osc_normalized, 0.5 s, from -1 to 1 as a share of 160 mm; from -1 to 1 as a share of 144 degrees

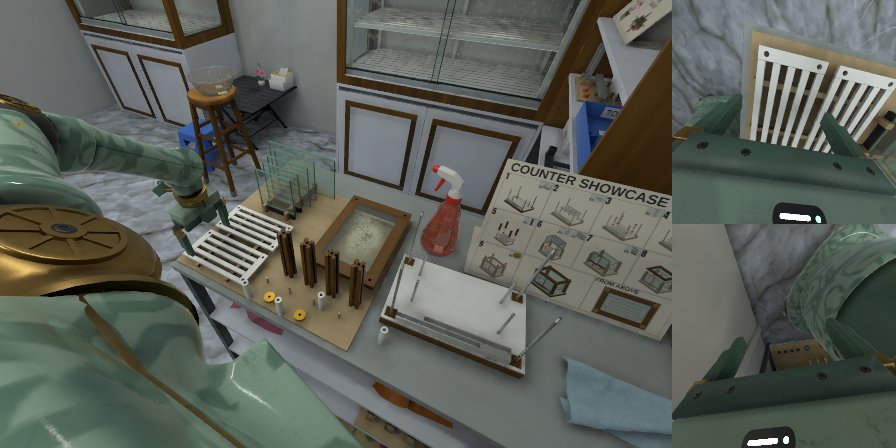R -9 -254 641, 1 0 -100, -32 95 -1, 110. L 244 663 945, -1 1 -100, 97 26 -1, 110. Base. Camera 86 57 1519, 51 49 -71, 69 -72 0

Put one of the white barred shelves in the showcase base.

[0.000, 0.000, 0.000, 0.000, 0.000, 0.000, -1.00, 0.020, -0.017, -0.275, -0.003, -0.002, 0.003, -1.00, 0.000, 0.000, 0.000]
